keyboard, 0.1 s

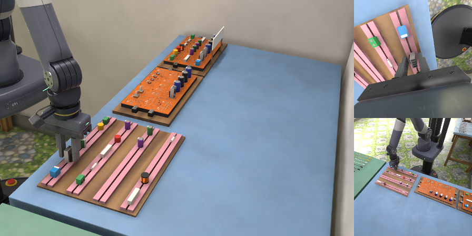R -234 668 895, 0 100 0, -94 -1 35, 28. Base. Camera 696, 3 52 85, 100 -6 0

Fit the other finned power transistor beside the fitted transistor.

> f1
